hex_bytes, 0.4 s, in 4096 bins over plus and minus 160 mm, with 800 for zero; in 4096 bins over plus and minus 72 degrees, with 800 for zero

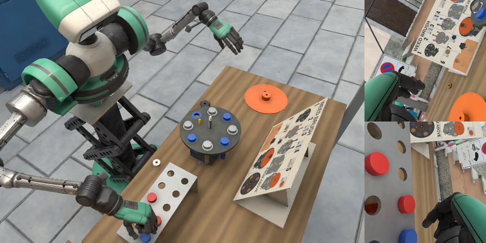R -157 808 266, 11 88 -45, 97 0 24, 25, tips 15 19 124, 15 75 126, 6 43 74, -10 40 66, -22 39 60. L 178 714 1046, 49 87 -9, -42 33 85, 96, tips 15 12 123, 21 -106 124, 4 -106 125, -13 -107 122, -28 -104 102. Base. Camera 966, -4 76 65, 100 5 0

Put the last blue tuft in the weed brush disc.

85F7F78B8800800800BE7800800800800800800800800800800800800800800800800800800800800800000800800800800800800800800800800800800800800800800800800
